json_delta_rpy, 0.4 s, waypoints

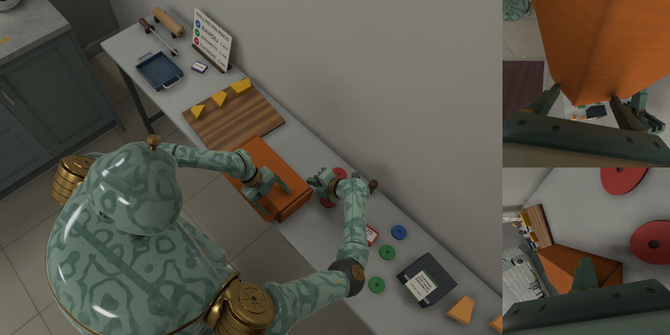R 562 -127 67, 10 71 -70, -10 -69 -72, 0. L 421 -79 90, 15 -63 -76, 93 -18 32, 92. Base. Camera -5 -308 1227, 37 29 -88, 60 -80 -1

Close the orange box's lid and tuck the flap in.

{"right": {"position": {"x": 0.4, "y": 0.2, "z": 0.5}}, "left": {"position": {"x": -5.3, "y": 15.2, "z": 48.2}, "rotation": {"roll": 0.0, "pitch": -0.5, "yaw": -1.4}, "grip": 0.82}, "base": {"forward": 0.0, "left": 0.1, "turn_left": 0.0}}
